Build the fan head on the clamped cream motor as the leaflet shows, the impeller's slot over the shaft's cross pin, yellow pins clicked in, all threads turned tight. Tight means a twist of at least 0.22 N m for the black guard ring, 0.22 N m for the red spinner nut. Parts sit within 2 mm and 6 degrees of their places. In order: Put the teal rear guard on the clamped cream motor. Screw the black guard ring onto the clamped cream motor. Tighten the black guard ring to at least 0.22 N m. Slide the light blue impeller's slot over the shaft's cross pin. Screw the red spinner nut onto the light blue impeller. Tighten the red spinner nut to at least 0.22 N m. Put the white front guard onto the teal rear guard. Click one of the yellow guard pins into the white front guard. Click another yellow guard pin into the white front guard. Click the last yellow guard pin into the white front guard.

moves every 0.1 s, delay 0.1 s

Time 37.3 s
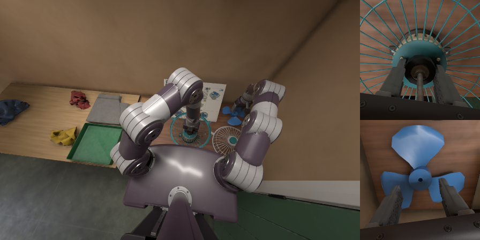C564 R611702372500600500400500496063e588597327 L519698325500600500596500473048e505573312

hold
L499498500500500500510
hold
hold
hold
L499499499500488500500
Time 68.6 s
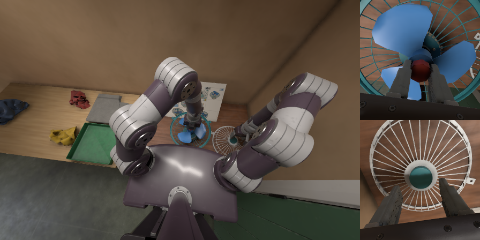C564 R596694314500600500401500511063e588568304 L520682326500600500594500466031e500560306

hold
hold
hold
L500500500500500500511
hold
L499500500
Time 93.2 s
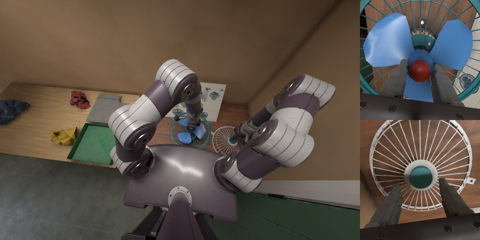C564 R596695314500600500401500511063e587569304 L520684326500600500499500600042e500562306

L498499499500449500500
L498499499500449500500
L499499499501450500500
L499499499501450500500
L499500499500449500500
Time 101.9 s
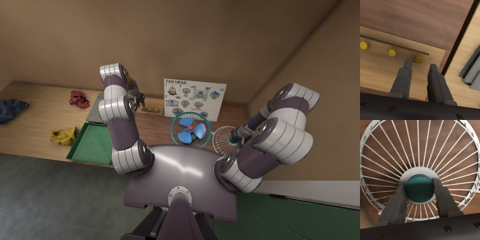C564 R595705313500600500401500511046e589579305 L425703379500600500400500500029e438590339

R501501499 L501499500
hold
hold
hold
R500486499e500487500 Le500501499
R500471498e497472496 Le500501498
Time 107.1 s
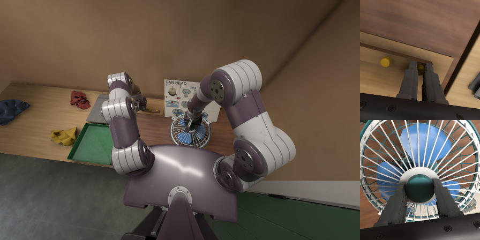C564 R520676325499600499402499521046e534556299 L426716380500600500400500500013e438602341

R500500499500500500514
hold
hold
R501500498
R502493498 L501495499
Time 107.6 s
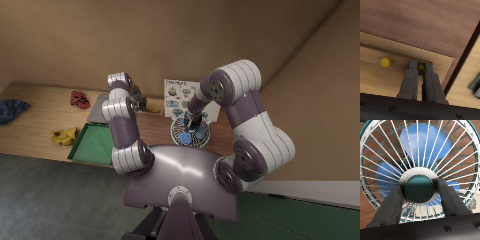C564 R520676325499600499402499521060e533556299 L426716380500600500400500500013e438602341

R503481499 L501487499
R513478498 L502480498500499500500
R531484496500499500500 L505476496500498500500
R544491495500498500500 L514473491500494500500
R550496495 L527471483500487500500
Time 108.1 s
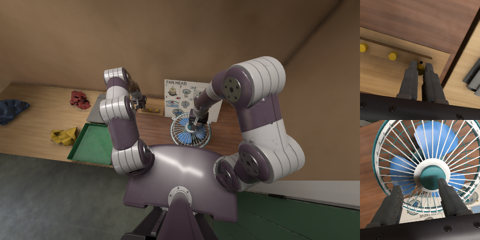C564 R532668324498600500402498520060e543549294 L429706378500600500400500496013e440591339

R552498495500498499500 L536470478499483500500
R552499494 L538470477499483500500
R552499494500498498500 L538472477499482500500
R551499494500498498500 L540474476499482499500
R551499494500498499500 L542478476499482499500
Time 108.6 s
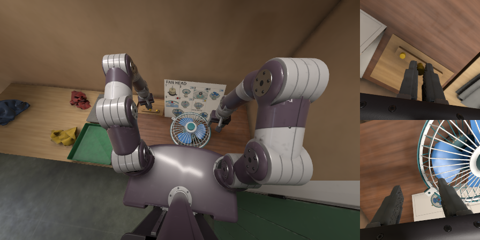C564 R559667322498600500401498516060e557548292 L449690367499600501407500463013e453572331

R552499495500498499500 L543482476499482499500
R552499495500498498500 L545486475499482499500
R551499494500498498500 L546490476499482499500
R551499494 L546493476499482499500
R551499494500498498500 L546495476499482499500
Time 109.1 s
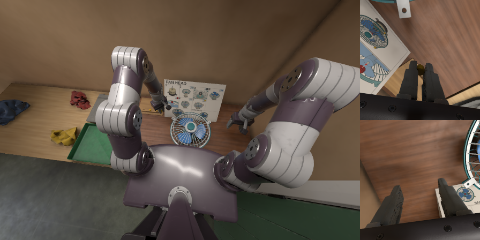C564 R587667321498600500401498513060e572549291 L474683355499600500425500433013e469563324

R547499495 L543495478500484499500
R539499496 L536496481500486499500
R526499497499499498500 L524498487499490499500
R511499498 L510499494
hold
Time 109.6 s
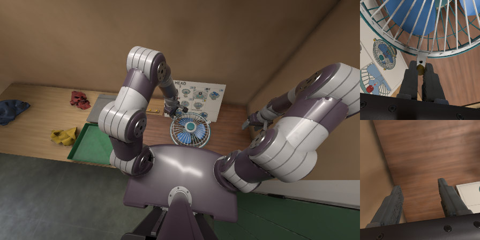C564 R604667319500600500401500510060e580551291 L490682347500600500441500419013e479561319

hold
hold
R500499499
L500500499
L498504499
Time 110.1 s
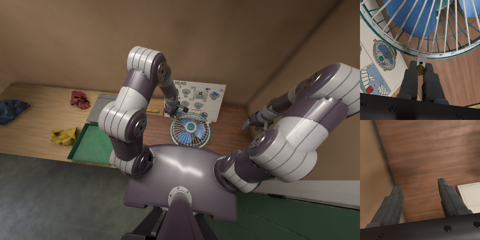C564 R604667319500600500401500511060e580551291 L490682347500600500441500419013e479561319

L497508499
L497508499
L498505499
L500505499
L500506499
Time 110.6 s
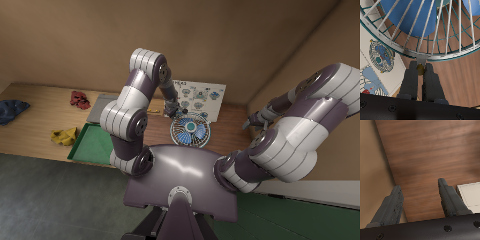C564 R604667319500600500401500511060e580551291 L490686347500600500441500419013e480564321

hold
L499503499
hold
hold
L499499499
L499495499
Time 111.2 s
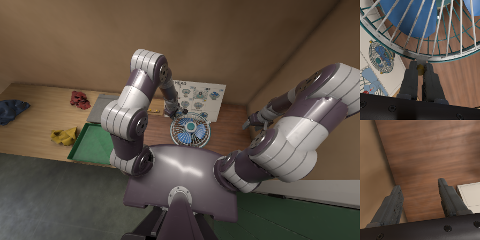C564 R604667320500600500401500511060e580551291 L490686347500600500441500419013e480564322

L499491499
L499490499
L499494499
hold
hold
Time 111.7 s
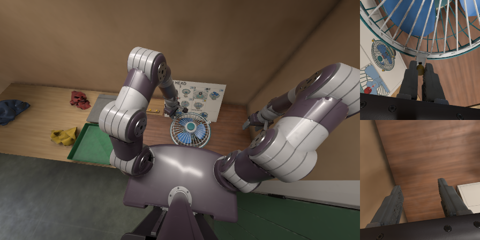C564 R604667319500600500401500511060e580551291 L490683347500600500441500419013e479562320

L500499500
hold
L499500499
L498503499
L499505499
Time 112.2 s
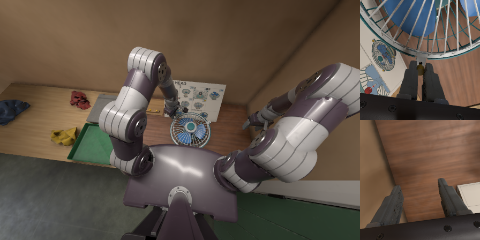C564 R604667319500600500401500511060e580551291 L490683347500600500441500419013e479562320

L499505500
L499505500
L500506499
L500505498
hold
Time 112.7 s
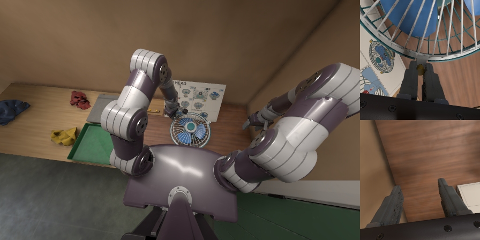C564 R605667319500600500401500511060e581551291 L490686347500600500441500419013e480565322

hold
hold
L500498499
L500494499
L499491499
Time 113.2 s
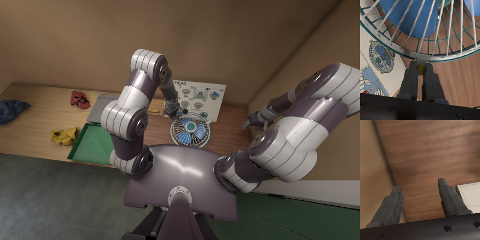C564 R604667319500600500401500511060e580551291 L490685347500600500441500419013e480564321

L499490498
hold
hold
L499499500
hold
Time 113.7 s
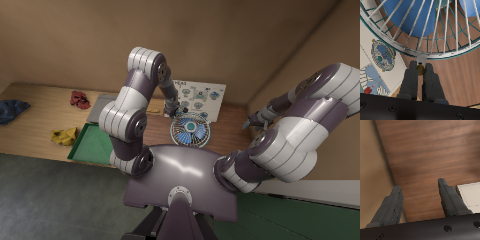C564 R604667319500600500401500511060e580551291 L490683347500600500441500419013e479562320

hold
hold
hold
L498500499
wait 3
L500502499
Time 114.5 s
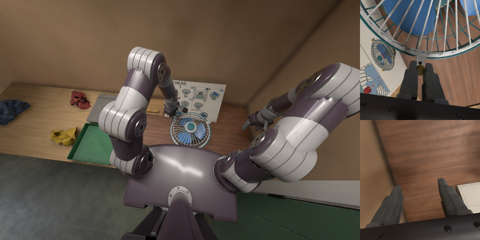C564 R604667319500600500401500511060e580551291 L489683347500600500441500419013e479562320

L499504499
L499505499
L499505500
L500506499
L499506499
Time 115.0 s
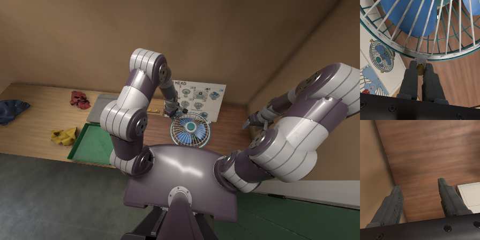C564 R604667319500600500401500511060e580551291 L490686347500600500441500419013e480564321

L499503499
hold
hold
hold
L499503499
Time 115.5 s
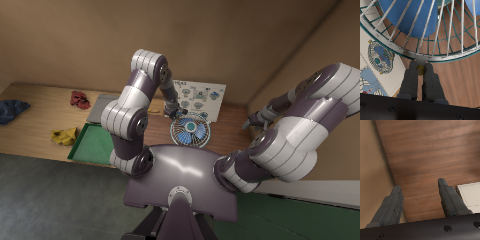C564 R604667319500600500401500510060e580551291 L490687347500600500441500419013e480565322

L499505499
L499506499
L499507499
L499508499
L499509499
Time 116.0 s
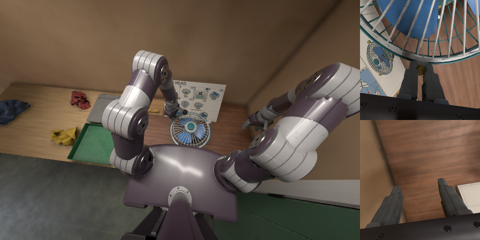C564 R604667320500600500401500511060e581551291 L490689347500600500441500419013e480567323

hold
hold
hold
L499504499
L499502499500500500510
L499501499
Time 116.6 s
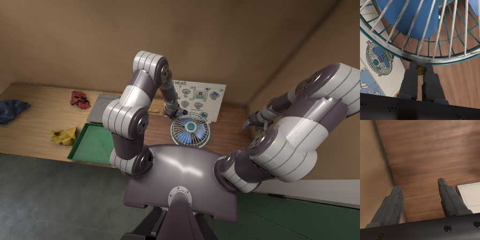C564 R604667320500600500401500511060e580551291 L490689347500600500441500419013e480567323

hold
hold
L499499499
L498489500500501500500
L494479502500503500500
L482484507500509500500
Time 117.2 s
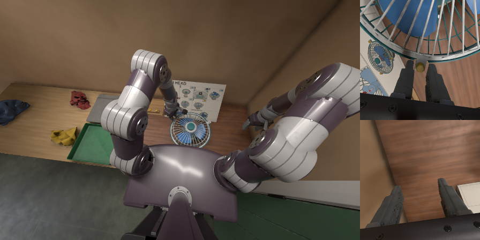C564 R604667319500600500401500510060e580551291 L488685347500600500439500420023e478563320

L471495512500514500503
L466503517500517500500
L465506517500517500500
L465507516501517501500
L465506516501518501500
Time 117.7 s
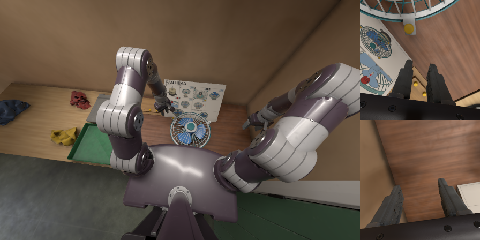C564 R605667319500600500401500511060e581551291 L471686356501600500418500443026e467565325

L466507517501518500500
L467509517501517500500
L469511518500517501500
L471514519500518501503
L473517520501518501500
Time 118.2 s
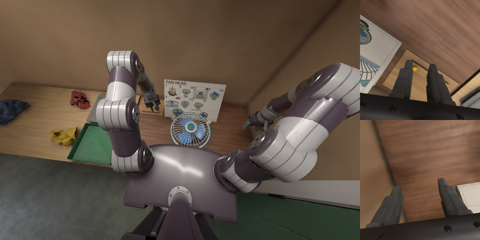C564 R605667319500600500401500511060e581551291 L453691365501600499404500473030e455573332

L474518521501517501500
L476520521501517500500
L478522520501517500500
L482519518501515501500
L486515514501511501500
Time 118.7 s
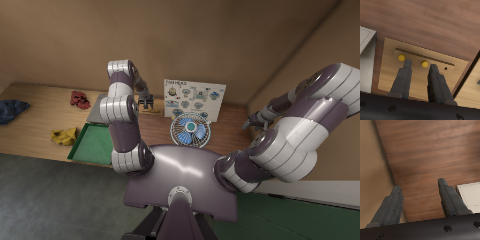C564 R605667319500600500401500511060e581551290 L441703376500600499400500505029e448587338

L492508507501506500500
hold
hold
hold
hold
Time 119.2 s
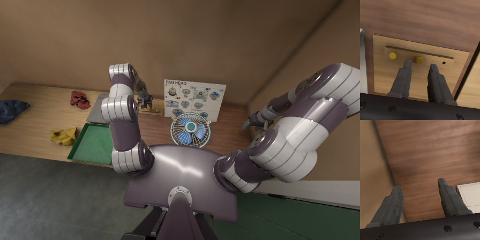C564 R605667319500600500401500511060e581551291 L439705378500600500401500510029e446589339

hold
L500500500
hold
L501499500
hold
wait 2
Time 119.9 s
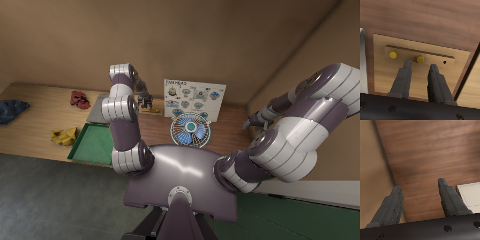C564 R605667319500600500401500511060e581551291 L439705378500600500401500510029e446590339

L499507499
L499516499
L500518500
L500516500501500501500
L500514499
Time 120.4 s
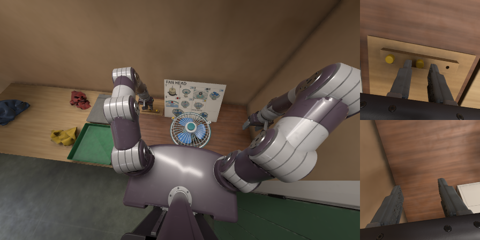C564 R605667319500600500401500511060e581551290 L439712379500600500401500510029e446596341

L500512499
L500506499500500500500
L500501499
hold
L500499499500500500470
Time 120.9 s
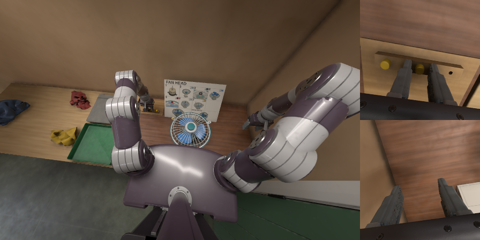C564 R605667319500600500401500511060e581551291 L439716379499600500401499510029e446599342

hold
hold
hold
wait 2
L500491499
L500483499
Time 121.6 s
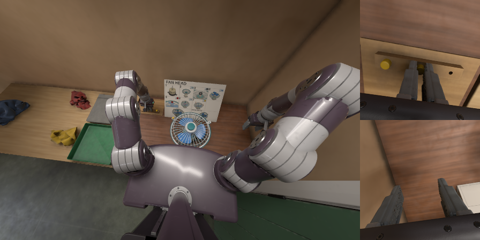C565 R605667319500600500401500511060e581551290 L439715378499600500401499510013e446598341

L502477497500501500500
L505474493500503500500
L513468485500507500500
L521464478499510500500
L526463474499512500500
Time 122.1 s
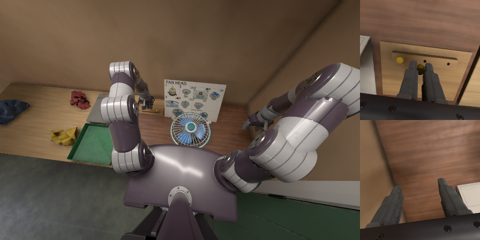C564 R605667319500600499401501511060e581551290 L445699373499600501402499520013e451581336

L530465474499513499500
L535469477499513499500
L539472480499513500500
L543477482499513500500
L547482485499513499500
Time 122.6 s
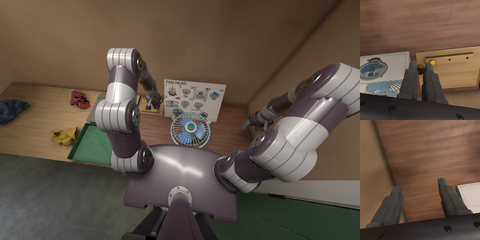C564 R605667319500600500401500511060e581551291 L465682362499600501410498543013e464565326

L548484487499512499500
L549485487499512499500
L550487487499513499500
L550489487499513499500
L550491487499512499500
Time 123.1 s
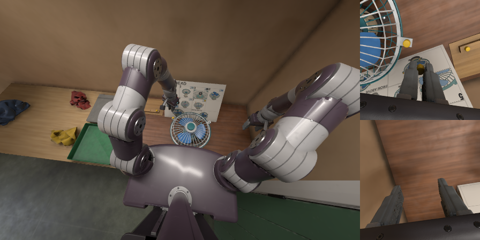C564 R604667319500600500401500511060e580551291 L492675356499600501423499563013e479560319

L550494486499512499500
L550497486500513499500
L550498485500513499500
L550499485500512499500
L550500485500512498500
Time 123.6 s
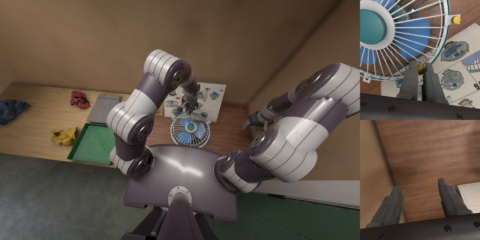C564 R604667319500600500401500511060e580551291 L521673349498600501440498580013e495562313

L550500484499512498500
L549501485499512499500
L546506486500511499500
L542512487500509499500
L531519490500506499500
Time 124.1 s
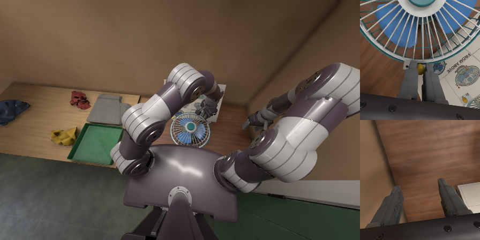C564 R604667319500600500401500511060e580551291 L547676342499600500457499590013e509570309

L519522493
L509514496
hold
L499500499
hold
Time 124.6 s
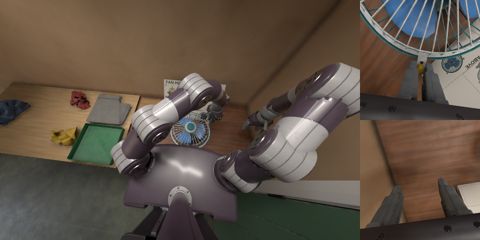C564 R604667319500600500401500511060e580551291 L552682340499600500459500591013e513575309

hold
hold
L500503501
L500506502
L499505501
L499503500
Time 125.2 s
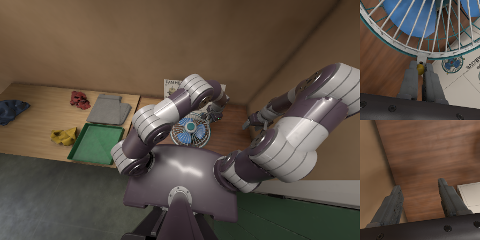C564 R604667319500600500401500511060e580551291 L552684341499600500459500591013e514577310

hold
L499500499
hold
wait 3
L498499499
hold
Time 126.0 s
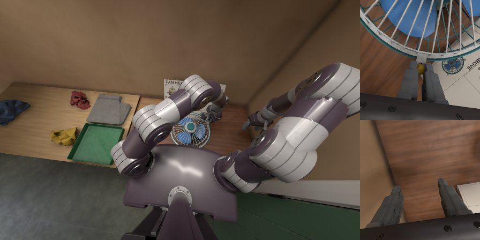C564 R604667319500600500401500511060e580551291 L552685341499600500459500591013e514578310

hold
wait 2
L499501499
L499504499
L499505499
hold
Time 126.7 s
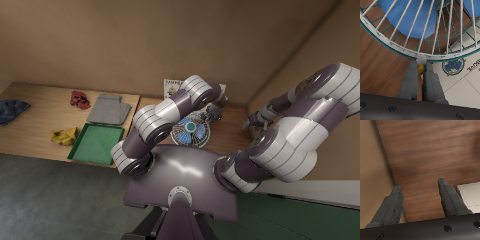C564 R604667319500600500401500511060e580551291 L552687341500600500459500591013e514579311

hold
hold
L499503499
L499505499
L499507499
L499507499
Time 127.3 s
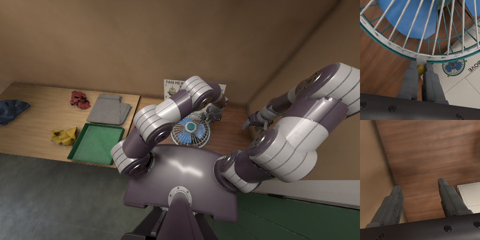C564 R604667319500600500401500511060e580551291 L552688341499600500459499591013e515580311

L498509499
L498510499
hold
L498506499
hold
hold
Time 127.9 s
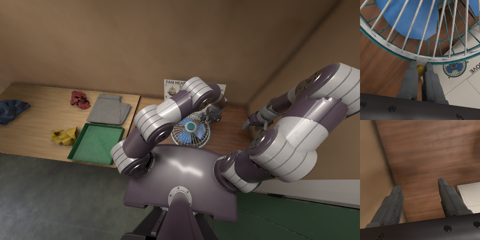C564 R604667320500600500401500511060e580551291 L553689341500600500459499591013e515581312

L498503499
L498501499500500500511
hold
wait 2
L498498499
L498487499
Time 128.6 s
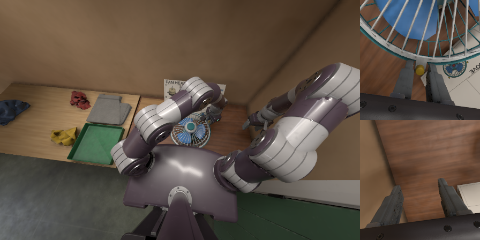C564 R604667319500600500401500511060e580551291 L552689341499600500459500591024e515580311

L497475500
L488471502500501500500
L475474505500502500500
L462485510500503500500
L452495513500504501500
